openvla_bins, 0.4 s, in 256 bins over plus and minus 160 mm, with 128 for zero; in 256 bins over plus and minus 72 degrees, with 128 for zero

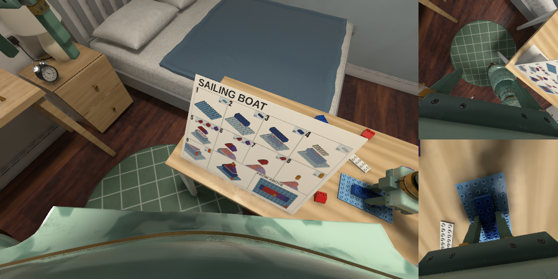R 517 179 514, 0 47 89, -47 78 -41, 32. L -312 -165 295, 1 46 89, 100 4 -3, 110. Base. Camera 565, 0 -46 -89

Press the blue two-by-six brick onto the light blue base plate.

128 125 122 128 128 128 0 128 128 128 128 128 128 255 128 128 128
